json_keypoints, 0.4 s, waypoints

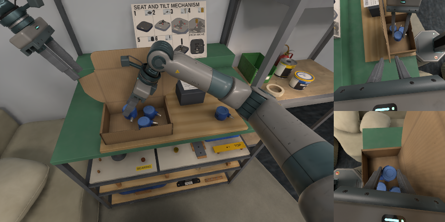R 573 131 114, 6 52 -85, 99 -12 0, 52. L 618 292 252, 6 -42 -91, -99 -14 0, 39. Base. Camera 136 -2 550, 69 -3 -73, -5 -100 0
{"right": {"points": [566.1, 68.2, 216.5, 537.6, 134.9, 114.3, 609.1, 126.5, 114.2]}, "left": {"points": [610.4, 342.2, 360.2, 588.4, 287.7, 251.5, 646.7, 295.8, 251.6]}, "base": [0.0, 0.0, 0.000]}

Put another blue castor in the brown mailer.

{"right": {"points": [566.4, 68.2, 172.1, 531.5, 135.7, 70.0, 615.8, 125.6, 69.8]}, "left": {"points": [610.2, 342.0, 360.2, 588.2, 287.6, 251.5, 646.5, 295.6, 251.6]}}
